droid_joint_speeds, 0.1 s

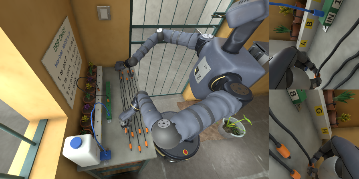R joints 82 33 -109 85 29 -66 51, 662 -238 41, 16 -57 -81, 96 27 0, 1, tips 15 36 124, 16 59 126, 7 44 63, -10 41 57, -22 41 52. L joints 87 38 -118 109 41 -98 88, 499 283 41, -17 55 -82, -95 -31 -1, 1, tips 15 -36 124, 17 -59 126, 7 -44 63, -10 -41 57, -22 -41 51. Torso joints 660. Base. Camera 445 585 751, 5 -66 -75, -99 -14 6

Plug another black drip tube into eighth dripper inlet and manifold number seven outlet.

[0.05, 0.45, 0.25, 0.26, 0.45, 0.34, -0.10, 0.99, 0.000, 0.000, 0.000, 0.000, 0.000, 0.000, 0.000, 0.000, 0.000, -0.010, 0.014, -0.002, 0.000, 0.000, 0.000, 0.00, 0.38, 0.27, 0.45, -0.02, 0.18, 0.41, 1.00, 0.001, -0.010, -0.006, 0.000, 0.000, 0.000, 0.000, 0.000, 0.000, 0.000, 0.000, 0.000, 0.000, 0.000, 0.000, 0.000, 0.000, 0.000, 0.00]
